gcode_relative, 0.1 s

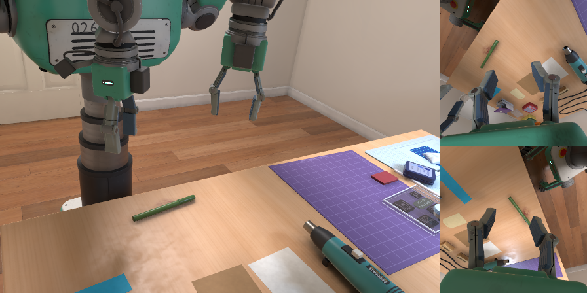R 410 -124 925, 1 2 -100, -67 74 1, 57. L 482 62 971, 2 -4 -100, 67 74 -2, 57. Camera 916 -345 1213, -66 58 -47, 61 78 11

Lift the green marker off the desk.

T1 G91 G1 X3.5 Y3.8 Z-8.3 A0.3 B0.3 C4.3 S47.9
T2 G91 G1 X-3.4 Y-2.0 Z-6.1 A-0.2 B-0.3 C-4.5 S47.9
